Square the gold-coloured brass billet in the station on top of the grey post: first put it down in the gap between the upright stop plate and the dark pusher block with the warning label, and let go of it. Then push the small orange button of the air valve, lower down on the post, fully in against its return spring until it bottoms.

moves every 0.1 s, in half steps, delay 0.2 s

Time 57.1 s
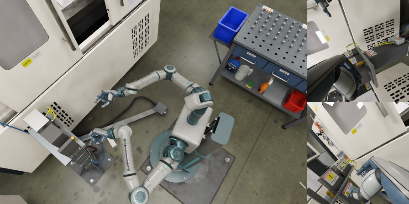C563 R425771384444519419418500557019t515521622i515574623m507536586r492532578l481532570e537790454 L416777321435538434571500430000t521455580i518450619m506463589r491469578l480468571e489768251

R555476590 L454508543500490500500
R553476589 L456506530500492500500e469498546
R549478583500500500500 L457506518500494500500
R546480576 L459508511500496500500
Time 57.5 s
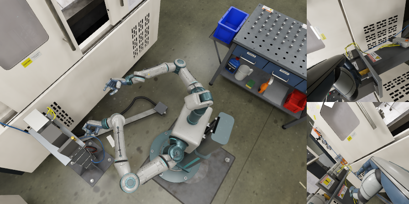C563 R438765405444519419418500557019t515521622i515574623m507536586r492532578l481532570e559784467 L405779332442537428578500437000t521455580i518450619m506463589r491469578l480468571e475763268

R538484561 L465506508500498500500
R530486551 L470506505500498500500
R523490538 L476504501500498502500
R516492527 L480504500
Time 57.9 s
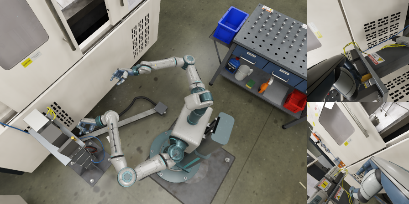C563 R446762418444519419418500557019t515521622i515574623m507536586r492532578l481532570e570780470 L398780334444537426580500440000t521455580i518450619m506463589r491469578l480468571e473763272

R509496512 L490502500500500500500
hold
L500500500
hold
